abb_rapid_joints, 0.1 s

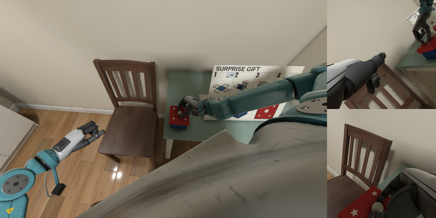R joints 42 80 -89 131 -9 -42 126, 356 -262 101, 15 45 -88, 96 -30 1, 13, tips 15 27 124, 16 65 125, 7 44 63. L joints -3 29 -9 123 -112 50 139, 394 127 155, 28 -41 -86, -50 71 -50, 0, tips 64 -96 80, 22 -62 93, 5 -63 98. Torso joints 363. Base. Camera 111 -33 626, 48 -26 -84, -48 -88 0
T_ROB_R: MoveAbsJ [42.0,79.6,-88.5,131.4,-9.1,-41.8,126.3], vmax, fine, tool0;
T_ROB_R: g_MoveTo 12.6;
T_ROB_R: Set_thumb [15.2,26.7,124.3];
T_ROB_R: Set_index [15.6,65.0,125.2];
T_ROB_R: Set_middle [6.6,43.6,63.3];
T_ROB_L: MoveAbsJ [-3.3,29.3,-8.6,122.5,-111.8,50.5,138.6], vmax, fine, tool0;
T_ROB_L: g_MoveTo 0.0;
T_ROB_L: Set_thumb [64.4,-95.6,79.8];
T_ROB_L: Set_index [22.4,-62.1,92.5];
T_ROB_L: Set_middle [4.9,-63.2,97.6];
Set_torso [363.0];
Set_base [0.0,0.0,0.0];

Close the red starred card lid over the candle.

T_ROB_R: MoveAbsJ [42.1,79.7,-88.5,131.6,-8.9,-41.9,126.2], vmax, fine, tool0;
T_ROB_R: g_MoveTo 23.9;
T_ROB_R: Set_thumb [15.2,19.1,124.3];
T_ROB_R: Set_index [15.6,73.5,125.2];
T_ROB_R: Set_middle [6.6,43.6,71.3];
T_ROB_L: Set_thumb [64.7,-95.3,80.0];
T_ROB_L: Set_index [22.4,-62.5,92.2];
T_ROB_L: Set_middle [4.9,-63.2,98.2];
Set_base [-0.1,-0.2,0.0];
